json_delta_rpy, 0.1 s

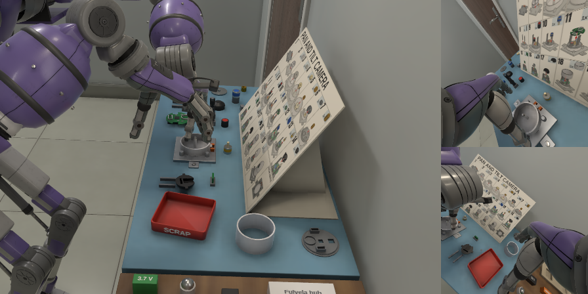R 518 -207 223, 0 0 -100, 94 34 0, 96, tips 15 -12 123, 21 106 124, 4 106 125, -13 107 122. L 505 67 78, 0 0 -100, -8 -100 0, 72, tips 15 12 123, 16 -106 124, 6 -44 79, -10 -40 65. Base. Camera 697 -851 633, -12 83 -55, 98 17 6

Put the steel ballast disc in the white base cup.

{"left": {"middle": {"middle_x": 0.5, "middle_y": 0.5, "middle_z": -4.6}}}
